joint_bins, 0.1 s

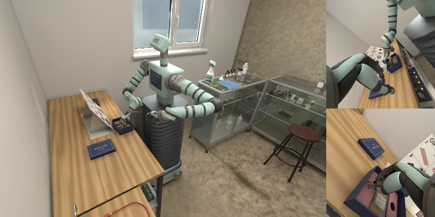R joints 41 13 -68 105 39 -116 115, 380 48 66, 8 0 -100, 99 6 8, 8, tips 13 29 104, 18 51 105, 3 48 104. L joints -32 80 24 126 148 -63 -50, 277 310 232, 11 -32 -94, -31 89 -34, 33, tips 12 0 104, 16 -27 85, 1 -64 103. Torso joints 350. Base. Camera 712 1080 864, -48 -71 -51, -84 53 5

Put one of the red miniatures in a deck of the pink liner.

127 128 127 127 126 130 128 0 128 128 128 128 128 128 128 128 128 128 128 128 128 128 128 128 103 128 128 128 128 128 128 128 128 128 128 128 128 128
